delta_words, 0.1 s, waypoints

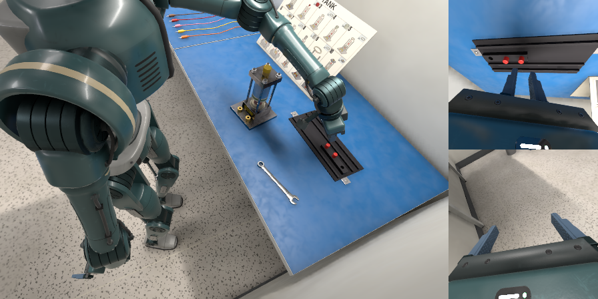R -440 995 145, -82 57 0, 1 0 100, 110. L 393 587 461, 45 89 5, -11 0 99, 24. Base. Camera 1568, 7 84 55, 100 -9 0

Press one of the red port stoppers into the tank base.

R right 0 tipaway 0 L right 15 down 14 near 6 ccw 2 tipright 2 open 1
